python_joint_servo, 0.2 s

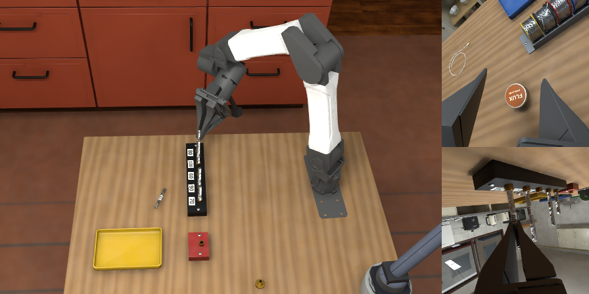R joints -46 15 110 63 28 -100, 363 -426 76, 59 67 -46, -75 66 -1, 7. L joints -35 -63 165 32 56 107, 286 300 111, 82 -11 -57, -49 -64 -59, 75. Camera 461 502 1129, -10 -64 -76, -99 11 4
right.servo_j([-0.802, 0.262, 1.928, 1.101, 0.486, -1.749])
right.gripper.move(0.007)
left.servo_j([-0.610, -1.107, 2.880, 0.552, 0.982, 1.869])
left.gripper.move(0.075)

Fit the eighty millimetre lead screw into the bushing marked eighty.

right.servo_j([-0.802, 0.267, 1.931, 1.096, 0.485, -1.749])
right.gripper.move(0.002)
